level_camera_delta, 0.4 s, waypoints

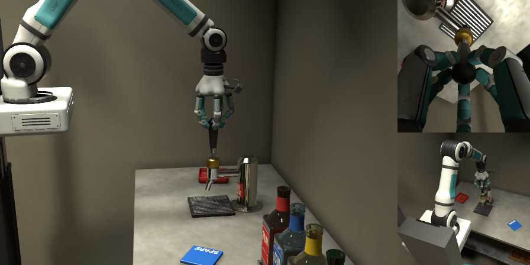R 44 344 1397, 0 100 0, -99 0 13, 28, tips 0 -22 147, 21 -7 147, 13 18 147, -12 18 147, -21 -7 147. Camera 623, 0 26 97, 100 0 0

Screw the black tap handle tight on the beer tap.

R500500500500577500482t500519489i472510481m481476481r516477482l528508482
